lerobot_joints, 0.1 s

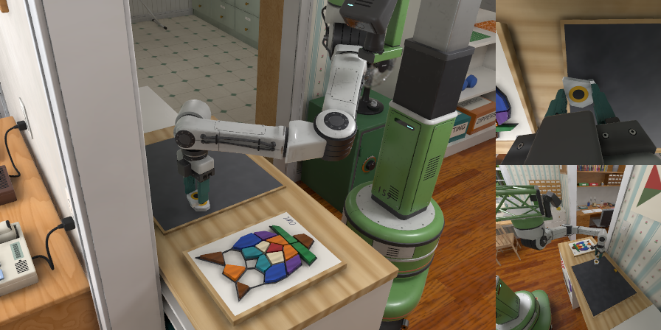R joints -50 72 87 89 -72 -92 -50, 827 21 73, 0 0 -100, 20 -98 0, 45. Torso joints 447. Base. Camera 1259 920 818, -46 -70 -55, -84 54 3
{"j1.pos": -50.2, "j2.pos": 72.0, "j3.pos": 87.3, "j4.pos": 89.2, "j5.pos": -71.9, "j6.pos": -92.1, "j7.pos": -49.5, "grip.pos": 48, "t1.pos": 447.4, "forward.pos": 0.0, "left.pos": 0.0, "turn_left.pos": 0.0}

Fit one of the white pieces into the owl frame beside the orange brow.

{"j1.pos": -56.2, "j2.pos": 71.7, "j3.pos": 86.1, "j4.pos": 86.7, "j5.pos": -71.4, "j6.pos": -92.5, "j7.pos": -58.3, "grip.pos": 42, "t1.pos": 447.1, "forward.pos": 0.0, "left.pos": 0.0, "turn_left.pos": 0.0}
